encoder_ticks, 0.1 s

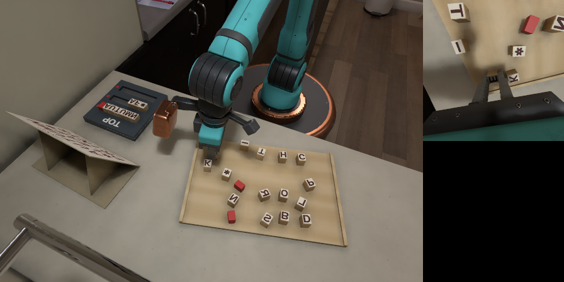R joints 22 7 108 0 65 72, 649 -236 814, 0 0 -100, 100 -6 0, 21. Camera 1045 -190 1363, -61 -8 -79, -15 99 2
2297,2123,3275,2049,2793,2865,21

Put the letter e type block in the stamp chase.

2296,2123,3273,2049,2795,2865,0
